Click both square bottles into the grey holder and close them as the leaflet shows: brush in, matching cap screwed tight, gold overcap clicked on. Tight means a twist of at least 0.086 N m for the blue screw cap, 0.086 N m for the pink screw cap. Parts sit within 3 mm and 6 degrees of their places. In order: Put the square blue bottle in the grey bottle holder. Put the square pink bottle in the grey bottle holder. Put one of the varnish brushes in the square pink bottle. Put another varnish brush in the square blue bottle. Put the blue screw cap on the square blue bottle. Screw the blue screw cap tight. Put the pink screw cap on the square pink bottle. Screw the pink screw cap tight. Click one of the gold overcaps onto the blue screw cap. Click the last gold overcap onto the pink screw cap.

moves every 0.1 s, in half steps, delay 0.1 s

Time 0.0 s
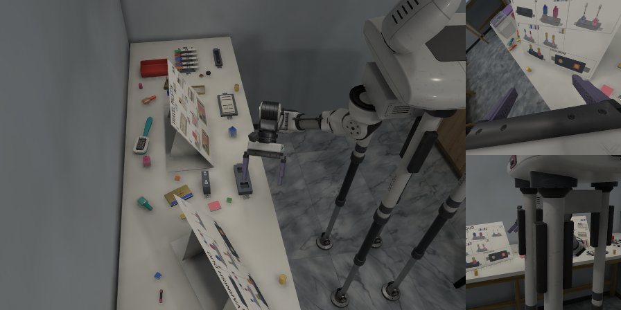C548 R527760456489569429408520534110e556785556

hold
Re502484518
Re506456544
Re507432562
Re511422564
Re513416560
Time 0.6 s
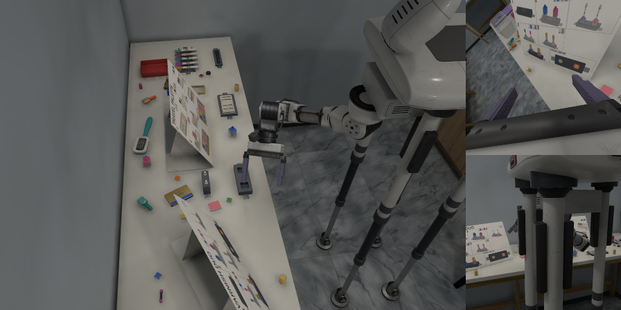C548 R526760456488569429408519534110e557773566

Re515412556
Re516408550
Re518404544
Re520402538
R502500500e522402532
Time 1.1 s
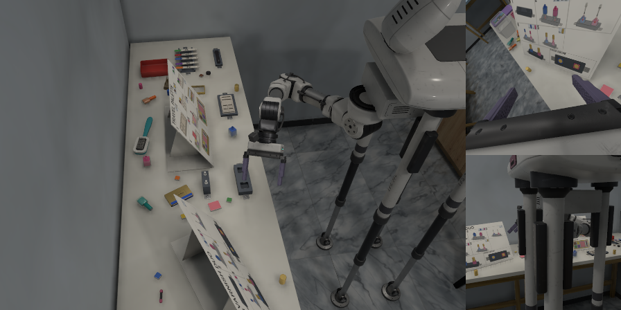C548 R526760456488569429408519534110e561749578

R502502502e520402522
Re524396516
Re524398510
Re522402500
Re520406492
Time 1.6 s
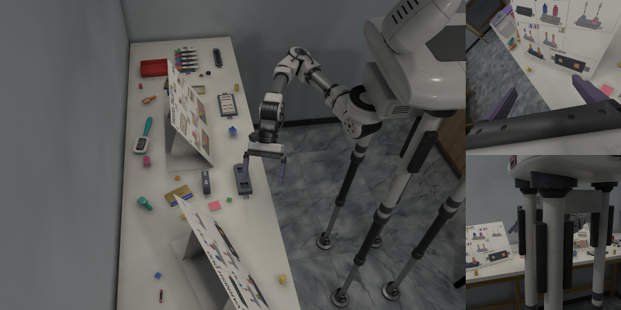C548 R527760456488569429408519534110e567723582

R500500500500500498500e520410488
Re520414484
Re516432484
R500500502
hold
